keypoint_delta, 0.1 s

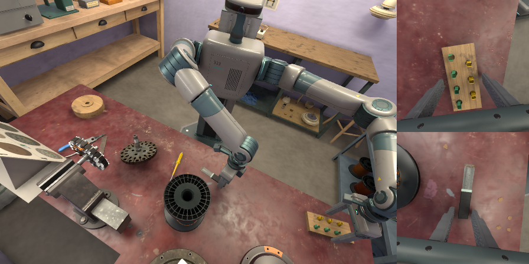R 201 725 358, -5 100 3, 59 0 81, 41. L 623 712 189, 0 100 0, 24 0 97, 92. Base. Camera 747, 10 75 65, 99 -13 0

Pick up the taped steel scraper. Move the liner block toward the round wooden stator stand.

R499508501503500503498501496 L500518501499500499500499499 B500500500
